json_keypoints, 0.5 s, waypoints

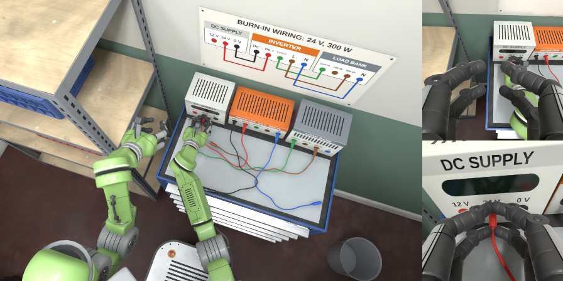R 685 100 55, 90 2 -43, -1 -100 -6, 0, tips 18 -4 146, 18 5 145, -18 8 145, -18 -8 145. L 504 189 315, 77 0 -64, 0 -100 0, 18, tips 18 17 146, 18 -17 146, -18 -17 146, -18 17 146. Base. Camera 210 -77 1141, 35 10 -93, 30 -95 1
{"right": {"points": [576.3, 97.5, 106.7, 684.8, 109.7, 55.9, 684.7, 89.8, 54.8], "thumb": [18.4, -4.2, 145.5], "index": [18.4, 4.9, 145.3], "middle": [-18.4, 8.5, 144.8], "ring": [-18.4, -8.2, 144.8]}, "left": {"points": [411.7, 188.7, 391.6, 504.2, 169.7, 315.2, 504.2, 207.5, 315.2], "thumb": [18.4, 17.0, 146.2], "index": [18.4, -16.8, 146.4], "middle": [-18.4, -17.1, 146.4], "ring": [-18.4, 17.0, 146.1]}, "base": [0.0, 0.0, 0.000]}

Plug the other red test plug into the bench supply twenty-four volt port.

{"right": {"points": [577.7, 100.9, 106.8, 686.5, 110.7, 56.2, 686.5, 90.7, 56.1], "thumb": [18.4, 22.9, 127.5], "index": [18.4, -33.3, 115.7], "middle": [-18.4, -29.1, 118.7], "ring": [-18.4, 29.3, 118.8]}, "left": {"points": [413.7, 189.3, 390.9, 506.1, 170.5, 314.3, 506.1, 208.1, 314.3], "thumb": [18.4, 17.1, 146.2], "index": [18.4, -17.4, 146.4], "middle": [-18.4, -17.4, 146.5], "ring": [-18.4, 17.3, 146.2]}, "base": [0.2, 0.3, 0.000]}
